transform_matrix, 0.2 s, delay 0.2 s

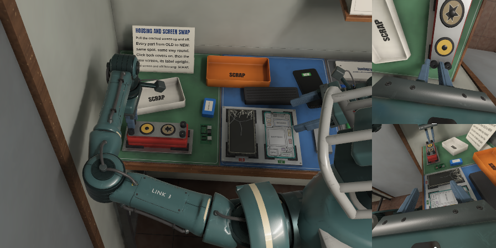R 365 4 148, 20 84 -51, 97 -24 0, 78. L 488 434 70, 1 0 -100, -95 31 -1, 21. Base. Camera -308 417 1010, 62 -11 -77, -17 -98 0
right matrix: 0.124 0.972 0.200 0.365 0.494 -0.236 0.837 0.004 0.860 -0.005 -0.510 0.148; gripper: 0.078
left matrix: -0.315 -0.949 0.008 0.488 -0.949 0.315 0.004 0.434 -0.007 -0.006 -1.000 0.070; gripper: 0.021
base: 0.000 0.000 0.000

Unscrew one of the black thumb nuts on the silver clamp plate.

right matrix: 0.126 0.972 0.199 0.365 0.494 -0.235 0.837 0.004 0.860 -0.007 -0.510 0.148
left matrix: -0.940 -0.340 0.010 0.488 -0.340 0.940 0.005 0.434 -0.011 0.001 -1.000 0.071
